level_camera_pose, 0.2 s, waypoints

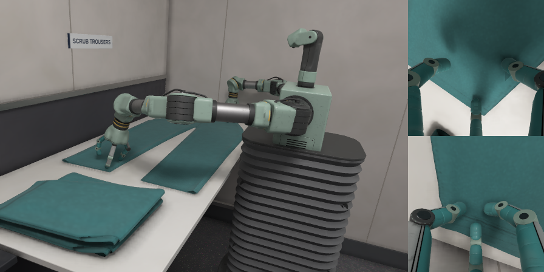R 210 480 1864, 0 100 0, -94 0 34, 29, tips 0 -24 147, 19 11 146, -19 11 147. L -336 474 1092, -32 94 11, 74 17 65, 80, tips 0 48 147, 41 -24 147, -42 -24 147. Base. Camera 1299, 3 31 95, 100 -8 0
R553620716500600500406500534029t500500500i500500500m500500500 L416619523468594511574517565080t500500500i500500500m500500500 B500500500

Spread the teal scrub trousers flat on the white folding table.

R552618716499600500406499534044t500494500i507504500m493504500 Lt500501500m501500500
